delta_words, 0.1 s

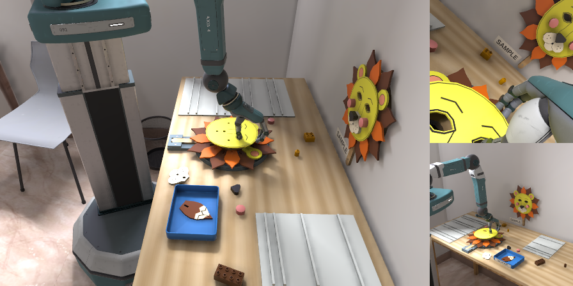R 117 627 817, 0 100 -2, 99 0 -16, 44, tips 16 16 124, 24 77 125, 7 74 125. Base. Camera 695, 0 62 78, 100 0 0

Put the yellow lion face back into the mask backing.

R down 3 tipaway 0 close 14t502517497i499492499m500492498 B500500500
